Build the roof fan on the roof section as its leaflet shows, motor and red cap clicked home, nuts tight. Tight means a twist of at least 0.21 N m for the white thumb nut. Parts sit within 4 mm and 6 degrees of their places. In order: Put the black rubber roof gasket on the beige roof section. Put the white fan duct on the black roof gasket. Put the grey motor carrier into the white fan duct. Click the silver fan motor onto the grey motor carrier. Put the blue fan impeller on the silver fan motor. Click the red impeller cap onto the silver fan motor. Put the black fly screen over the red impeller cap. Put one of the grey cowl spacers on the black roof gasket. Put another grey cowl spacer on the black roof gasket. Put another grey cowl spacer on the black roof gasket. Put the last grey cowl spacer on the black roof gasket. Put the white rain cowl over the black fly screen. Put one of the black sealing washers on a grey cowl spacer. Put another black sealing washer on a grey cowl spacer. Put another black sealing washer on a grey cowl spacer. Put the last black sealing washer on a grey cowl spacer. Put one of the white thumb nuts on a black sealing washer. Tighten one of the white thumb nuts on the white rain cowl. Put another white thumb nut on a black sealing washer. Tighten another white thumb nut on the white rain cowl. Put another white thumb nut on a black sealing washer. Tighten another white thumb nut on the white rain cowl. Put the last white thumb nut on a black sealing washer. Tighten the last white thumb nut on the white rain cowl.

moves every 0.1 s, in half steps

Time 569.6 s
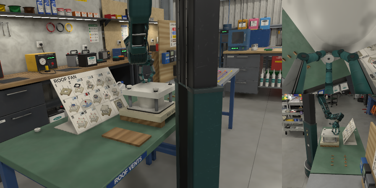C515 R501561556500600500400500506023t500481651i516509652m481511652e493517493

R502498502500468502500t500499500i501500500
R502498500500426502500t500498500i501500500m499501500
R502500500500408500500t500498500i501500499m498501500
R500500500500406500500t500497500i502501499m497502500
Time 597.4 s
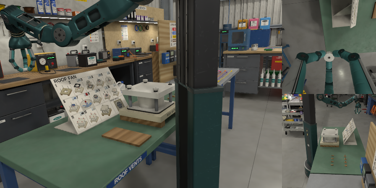C515 R359525494500600500537500407023t500480651i517510651m483510651e424492462

R500464500e502464500
R500468500e502466500
R500476500e504470499
R500486500e504480501
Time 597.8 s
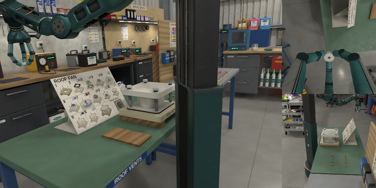C515 R358519494500600500537500407023t500481651i517510651m483510651e425485462

R500494500
hold
hold
hold
hold
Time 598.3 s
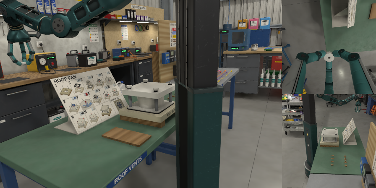C515 R358519494500600500537500407023t500481651i517510651m483510651e425484462

B498500499
B493500497
B485500494
R506496501 B476500490
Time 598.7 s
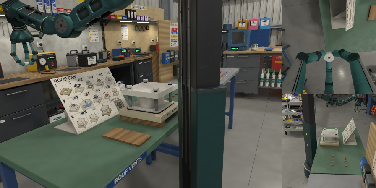C515 R363519497501600500536500407023t500481651i517510651m483510651e428484463

B467500486
B459501482
B452501479
B446501478
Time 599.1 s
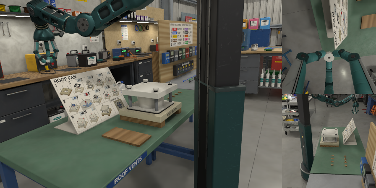C515 R386519508501600500530500405023t500481651i517510651m483510651e446484470

R502498500 B441501476
B438502474
B434502472
B432502472
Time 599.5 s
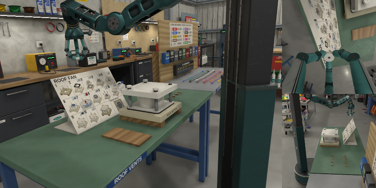C515 R415519520501600500523500403023t500481651i517510651m483510651e476484478

B431502472
B430502472
B431502473
B435502473
